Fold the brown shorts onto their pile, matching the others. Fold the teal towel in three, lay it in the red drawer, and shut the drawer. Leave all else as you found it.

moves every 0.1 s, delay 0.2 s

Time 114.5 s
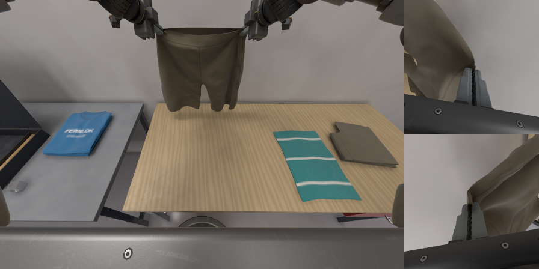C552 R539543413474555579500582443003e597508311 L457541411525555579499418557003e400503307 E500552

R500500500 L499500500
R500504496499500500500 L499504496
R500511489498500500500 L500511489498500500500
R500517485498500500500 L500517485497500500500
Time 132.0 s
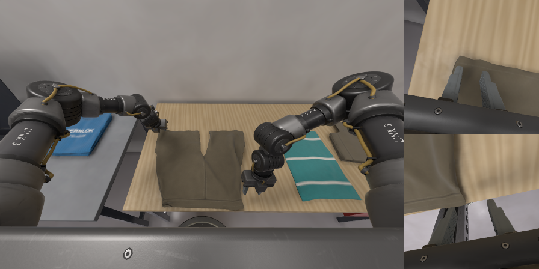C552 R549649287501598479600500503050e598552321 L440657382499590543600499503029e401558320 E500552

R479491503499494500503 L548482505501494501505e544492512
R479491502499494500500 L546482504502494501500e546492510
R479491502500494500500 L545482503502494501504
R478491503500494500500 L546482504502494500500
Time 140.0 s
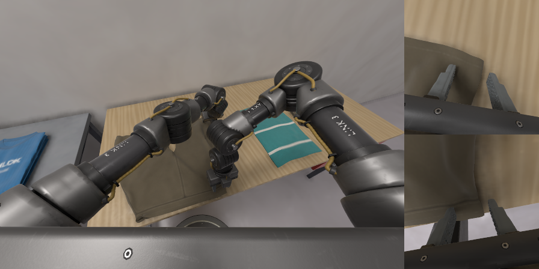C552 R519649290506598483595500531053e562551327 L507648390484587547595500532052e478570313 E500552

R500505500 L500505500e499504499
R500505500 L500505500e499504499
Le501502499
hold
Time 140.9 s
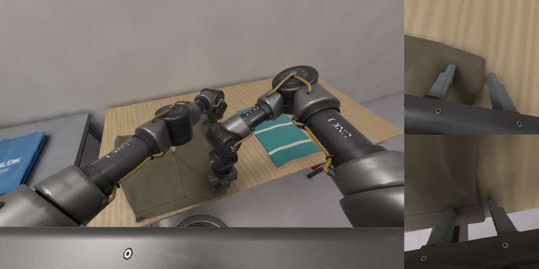C552 R519651290506598483595500531053e561553327 L507651390484587548595500531052e479572312 E500552

R500502500
R500502500500500500487 L500501500500500500487
hold
hold
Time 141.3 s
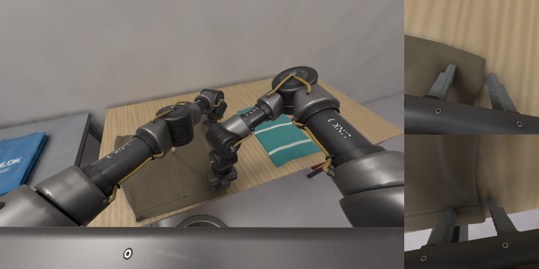C552 R519652290506598483595500531053e562554327 L507651391484587548595500532052e480572312 E500552

hold
R501502500500500500497 L500501501
L500502501
hold
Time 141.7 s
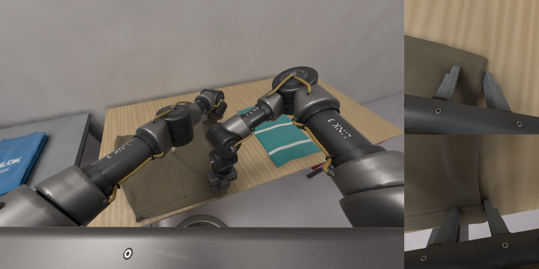C552 R519652290505598483595501531038e562554327 L507651391484587548595500532039e480572312 E500552

L500502501
R501502500500500499490 L500502501500500500490
L500502501500500500490
R502502500500500499497 L500503501500500499490
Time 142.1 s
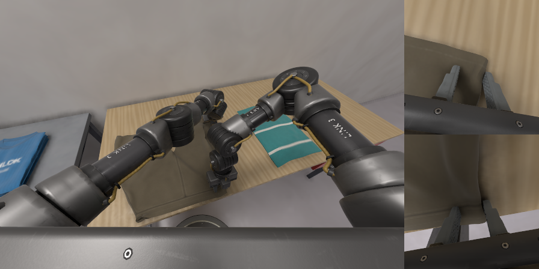C552 R519652290505598483595501531028e562554327 L507651391484586547595501532035e480572312 E500552

L501502501
hold
L501503501
R502502500500500499490 L501503501500500500490
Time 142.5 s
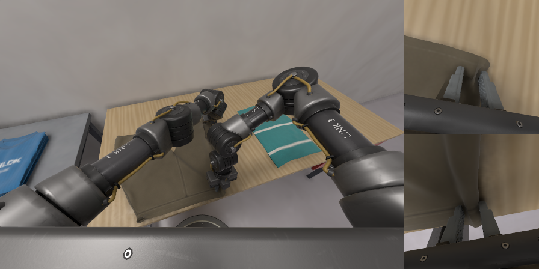C552 R519652290505598483595501531026e562554327 L507651391484587548595500532026e480572312 E500552

R502502500500500499490 L501502501500500500490
R502502501500500499495 L501503501500500500495
hold
hold
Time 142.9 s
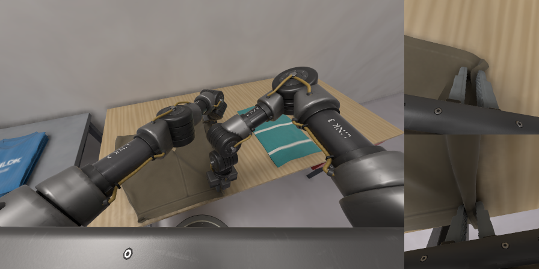C552 R519652290505598483595500531016e562554327 L507651391484586548595500532016e480572312 E500552

hold
R501502500500500500494 L501502500499500499494
R501502500500500500494 L501503500499500499494
hold
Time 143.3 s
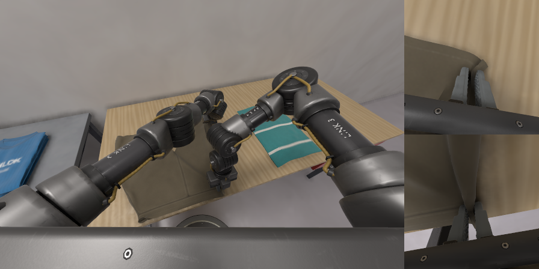C552 R519652290505599484595500531005e562554327 L507651391484586548595500532005e480572312 E500552

hold
hold
R502502501500500499490 L500502500
hold
L500503501
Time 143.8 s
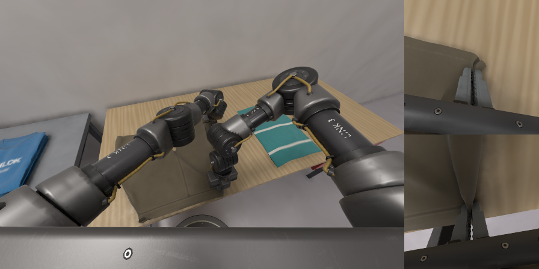C552 R519652290505599484595500531004e562554327 L507651391484587547595500532005e480572312 E500552

R501502500
hold
hold
hold
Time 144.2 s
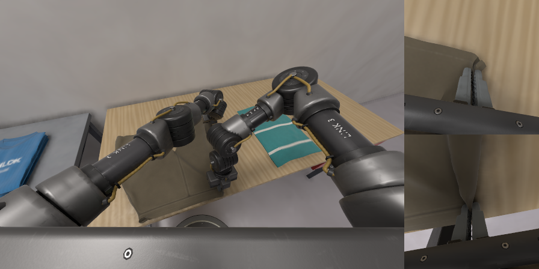C552 R519652290505599484595500531004e561554327 L507651391484587547595500532005e480572312 E500552

hold
L500502500
hold
L499503500
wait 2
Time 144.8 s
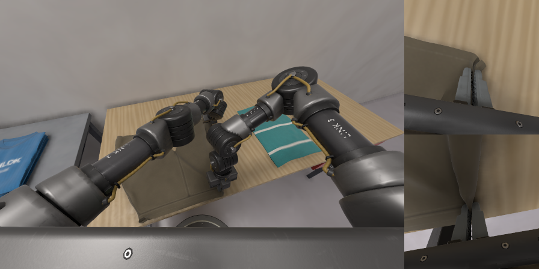C552 R519652290505599484595500531004e562554327 L507651391484587547595500532005e479572312 E500552

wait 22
R501503500
hold
R501502500
hold
L500503501
hold
L499503500
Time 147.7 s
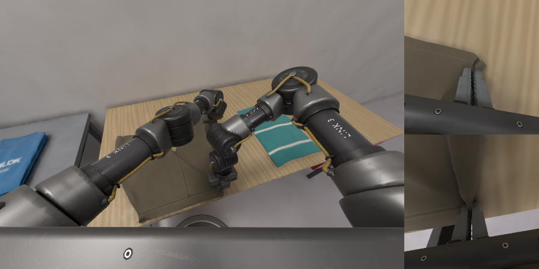C552 R519652290505599484595500531004e561554327 L507651391484587547595500532005e480572312 E500552

hold
hold
hold
hold
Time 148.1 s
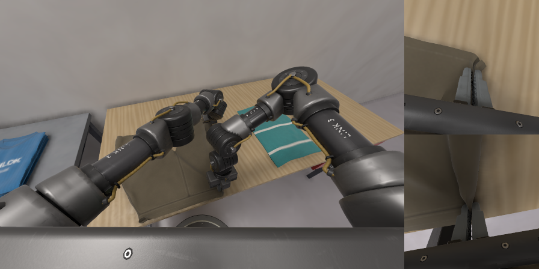C552 R519652290505599484595500531004e561554327 L507651391484587547595500532005e480572312 E500552

hold
L500502500e493503503
R501501500
L499501500
R501500500 Le493503503
L500501500
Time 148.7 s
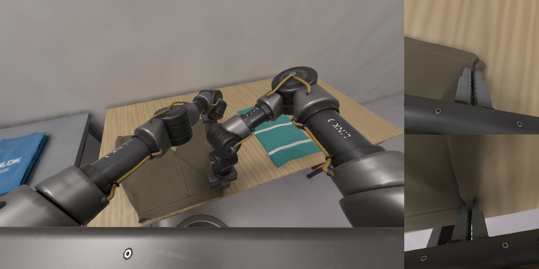C552 R519652290505599484595500531004e562554327 L507651391484587547595500532005e478573313 E500552

R500498500499500500500 L499498500e495502501
R494489499498500502500 L498489499499500503500e496497503
R488480497496500504500 L497480497499500505500e497492504
R486476495495500505500 L497476496499499505500e500488504
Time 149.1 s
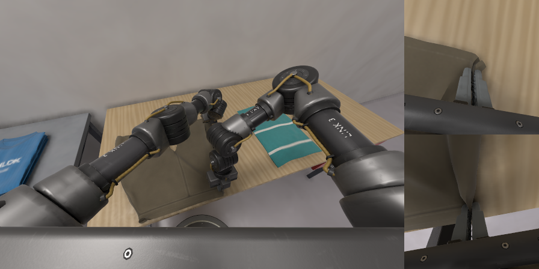C552 R518649290504598483595501531004e562552327 L506649390483587547595502532004e475573314 E500552

R485476495496500504500 L496475496498499505500e501488502
R485480495498501501500 L496478495498501504500e495492504
R484484496499503498500 L495480495499503503500e490495506
R484486495499504496500 L493481496499504502500
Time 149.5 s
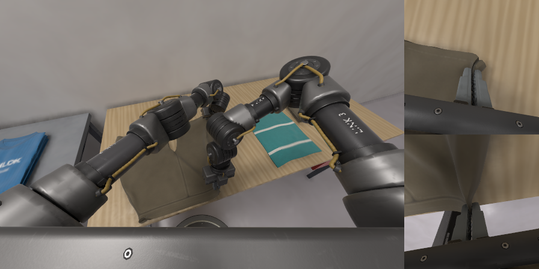C552 R511640288500597478595507530004e561546327 L505639389477586545594509532004e473569316 E500552

R485486495499504496500 L494481496499504502500
R485486495500504496500 L495481495499503502500
R486487496500504496500 L495482494499503502500
R487489496500504497500 L496485495499503502500
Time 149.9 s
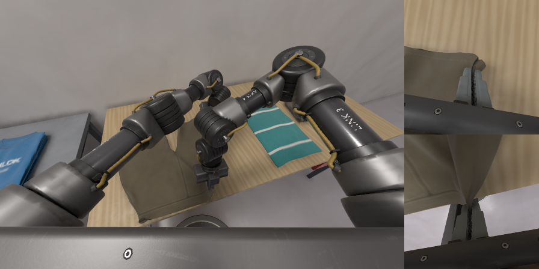C552 R505633286504597477597502524004e553541326 L503630387477586545596512526004e470566318 E500552

R489491497500503497500 L499488496499503502500e498500501
R491491497500502497500 L499489497499503501500e494515499
R494494498500502498500 L497493498499501501500e494520499
L495498500
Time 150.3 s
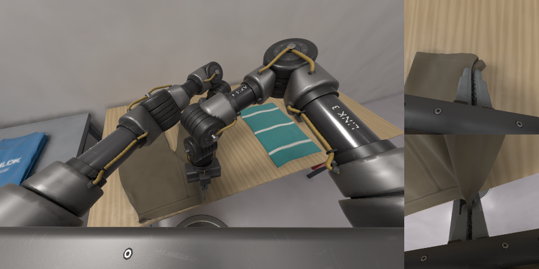C552 R500629284508597477598497520004e546537324 L502624385477586545597514521004e467567319 E500552

R499499500
hold
hold
hold
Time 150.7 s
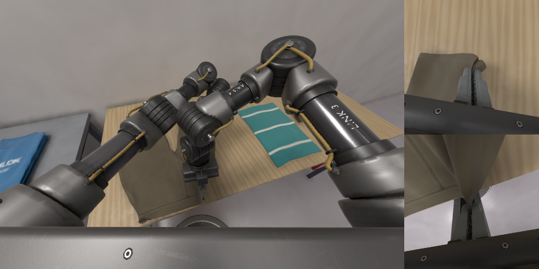C552 R499628284508597476598497519004e545536324 L501624385476586545596515522004e466570318 E500552

hold
hold
B500500504
B500500513
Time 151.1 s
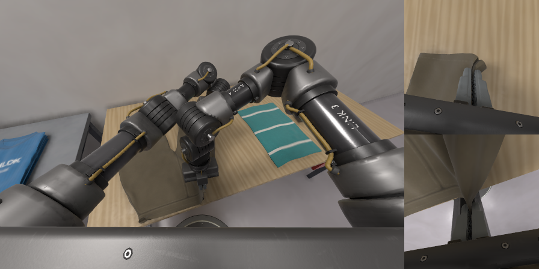C552 R499628284508597476598497519004e545536324 L501624385476586545596515522004e467570318 E500552

B500500526
L497499500 B500500540
Le498505500 B500500551
B500500560
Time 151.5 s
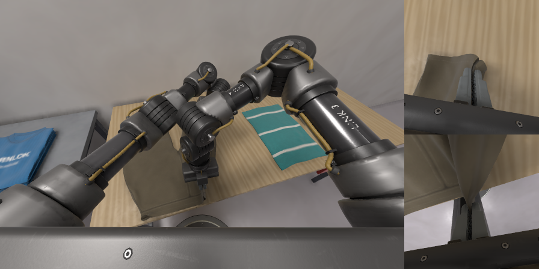C552 R499628284508597476598497519004e544536324 L501624385476586545596516522004e466570318 E500552

B500500567
R499500499500499500500 L499500499 B500500572
B500500575
B500500574
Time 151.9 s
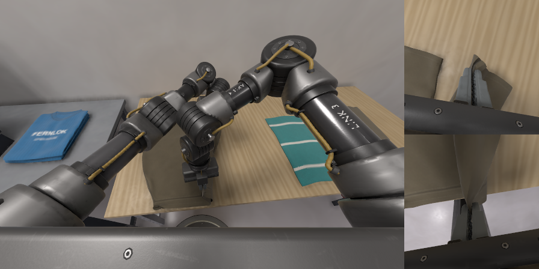C552 R499628284508597476598497519004e544536324 L500623385476586545596515522004e466571318 E500552

B500500571
B500500568
B500500560
B500500550
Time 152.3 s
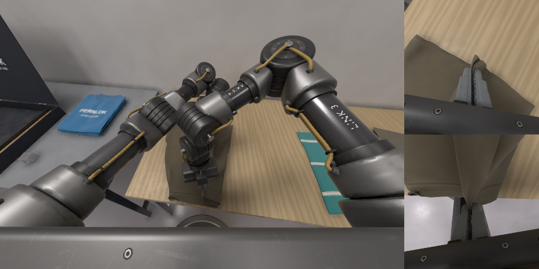C552 R499628284508597476598496519004e545536324 L500623385476586545596515522004e466571318 E500552

B500500540
R501500500 L502500500 B500500527
R502500500 B500500514
L503499500
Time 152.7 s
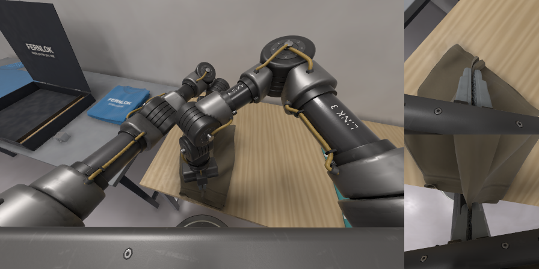C552 R499628284508597476598496519004e545536324 L501624385476586545596515522004e466571318 E500552

hold
hold
hold
hold
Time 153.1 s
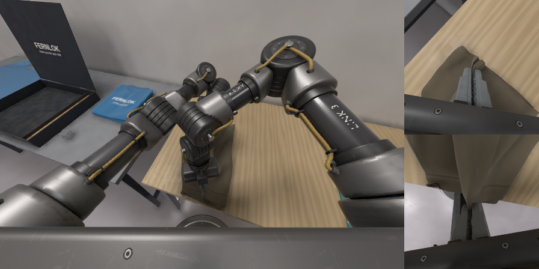C552 R499628284508597476598497519004e544536324 L501623385476586545596515522004e466571318 E500552

hold
hold
hold
L500501500500501499500
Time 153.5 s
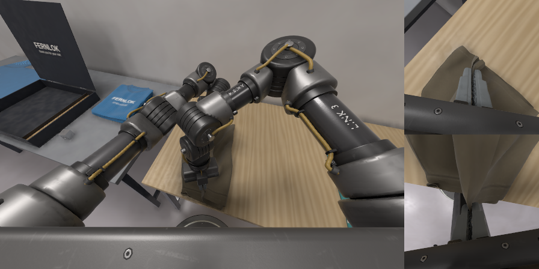C552 R499628284508597476598497519004e545536324 L501623385476586545596515522004e466571318 E500552

R497502501500502500500 L498504501499504494500e486517500
R494505501499505499500 L495508503498506489500e474528501
R492507502499506499500 L492510504499508487500e468530500
R493506502499506499500 L492510504499508487500e469526499
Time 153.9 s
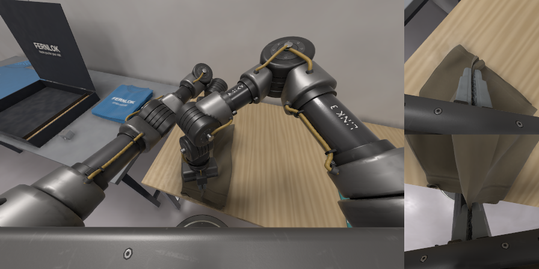C552 R498629285508597476599496516004e544538324 L500625385486589544598507516004e460577318 E500552

R494506502499506499500 L494509503498508487500
R494506501499506499500 L495509503498508486500
R493506501499506499500 L495509503499509486500
R493506502499506499500 L493509503499509487500
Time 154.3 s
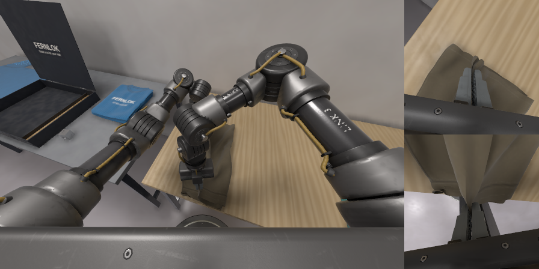C552 R495632285507596473600495507004e543541324 L497629387509590543599488504004e447587318 E500552

R493506502499507499500 L493509503498508487500
R493506502499507499500 L494508503498508486500
R494506502499506499500 L495508502499509486500
R494506502499506499500 L494508502499508487500
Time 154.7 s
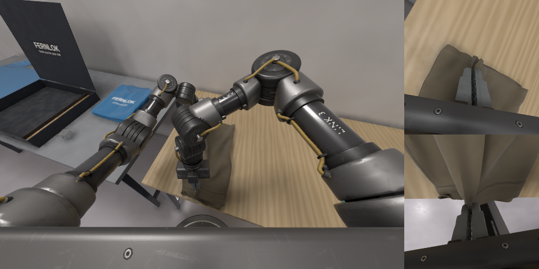C552 R492635286506596471600493497004e542544324 L495633388532587538595468493004e437593316 E500552

R493509501498506496500 L493511503499508489500
R492514502497505493500 L494514503499509490500
R493516502498505492500 L495517502499509491500
R492515502498505492500 L495517503499509492500
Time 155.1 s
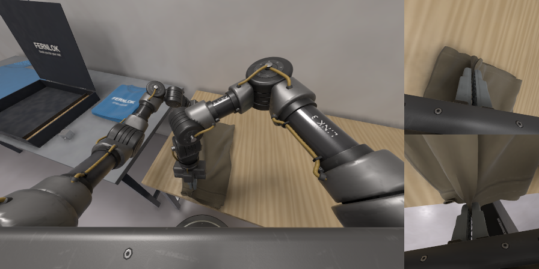C552 R489639287509594467599487489004e537548323 L492638389551580531586453481004e430596315 E500552

R493515502497505492500 L495516502499509493500
R494514502498505493500 L495514502500508493500
R496509501499503496500 L497509501500505495500
L499503500
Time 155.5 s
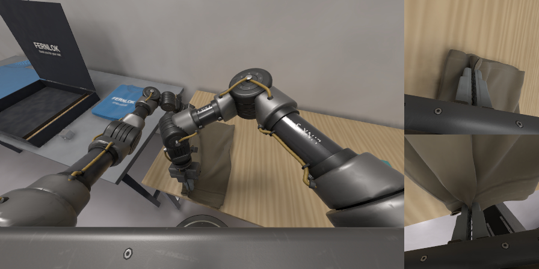C552 R486646288517591463595475483004e528554320 L490645390563574523577443471004e430592316 E500552

hold
hold
hold
hold
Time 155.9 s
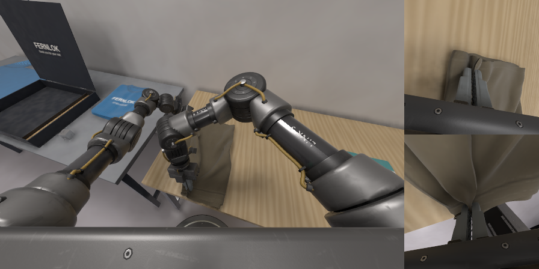C552 R485647288518591463595474482004e527554320 L490646391565573522575442470004e430591317 E500552

R500500500500500499500 L499500501
R500500500 L495500502
R499501501 L492500504500500501500
L493500503
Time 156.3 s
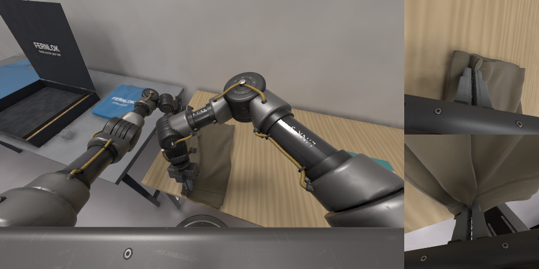C552 R485647288519591463595473482004e527554319 L489646391565573521575442470004e430590317 E500552

hold
hold
L500500500
R500499500500500500526 L500500500500500500526
hold
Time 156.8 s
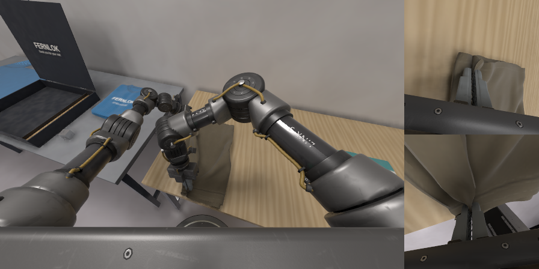C552 R485647289519591463595473482004e526554319 L487646392564574521576442470004e429588318 E500552

R500500500
hold
L500500500
hold
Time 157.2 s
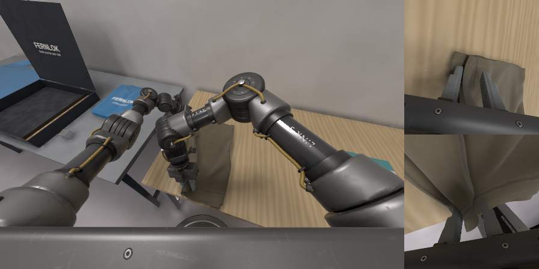C552 R485647289519591463595473482030e527554319 L487646392564573521576442470030e429588318 E500552

hold
hold
hold
R499500500500500501500 L499500500
